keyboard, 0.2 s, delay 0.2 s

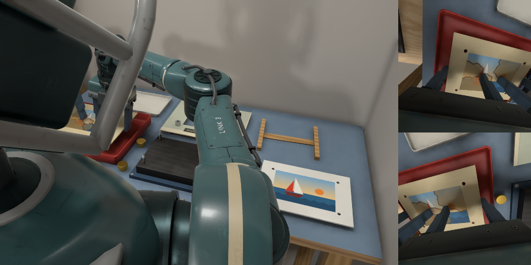R -223 491 755, -13 99 6, 95 14 -29, 74. L -350 492 792, 15 99 -5, 95 -15 -28, 73. Base. Camera 546, 1 57 82, 100 -2 0

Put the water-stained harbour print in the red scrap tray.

R> f11 x1 L> a1 f11 x1
